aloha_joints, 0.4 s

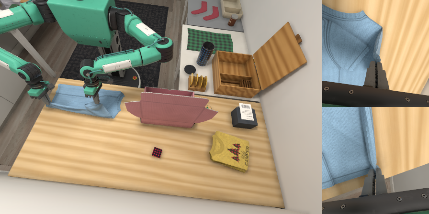R joints 100 37 -104 109 -104 74 -14, 616 -134 56, 31 0 -95, 95 0 31, 4. L joints 105 44 -101 113 83 -79 160, 603 178 124, 31 -1 -95, 95 0 31, 2. Torso joints 515. Base. Camera 984 528 888, -46 1 -89, -11 99 7
[1.840, 0.769, -1.755, 1.975, 1.441, -1.374, 2.791, 0.02, 1.745, 0.639, -1.823, 1.910, -1.813, 1.287, -0.251, 0.03, 0.515, 0.000, 0.000, 0.000]

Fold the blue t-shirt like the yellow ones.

[1.852, 0.813, -1.784, 2.134, 1.352, -1.367, 2.917, 0.00, 1.746, 0.656, -1.836, 1.981, -1.895, 1.282, -0.178, 0.06, 0.514, 0.000, 0.000, 0.000]
